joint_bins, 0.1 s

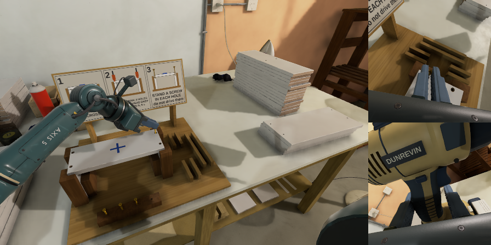R joints -38 65 86 92 42 -52 -124, 295 -815 419, 63 -76 -13, -65 -43 -62, 50. L joints 68 7 -58 70 -104 64 -26, 578 -114 175, 20 -71 -68, -97 -26 -1, 7. Torso joints 388. Base. Head -22 36. Camera 111 -34 512, 76 -30 -58, -37 -93 0

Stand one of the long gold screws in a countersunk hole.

128 128 128 128 128 128 128 92 126 128 127 128 128 126 127 0 128 128 128 128 128 128
